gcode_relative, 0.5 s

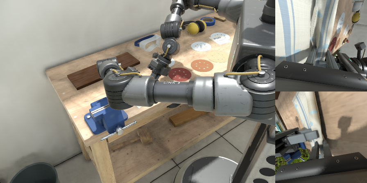R 463 -61 39, 35 50 -79, -45 -65 -61, 14. L 504 -71 38, -46 -67 -58, -33 -47 82, 32. Base. Camera 188 746 732, 30 -70 -65, -93 -35 -5

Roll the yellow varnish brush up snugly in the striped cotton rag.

T1 G91 G1 X-0.6 Y0.5 Z0.2 A0.0 B0.0 C0.0 S10.9
T2 G91 G1 X0.4 Y-0.1 Z0.5 A0.0 B0.0 C0.0 S47.5
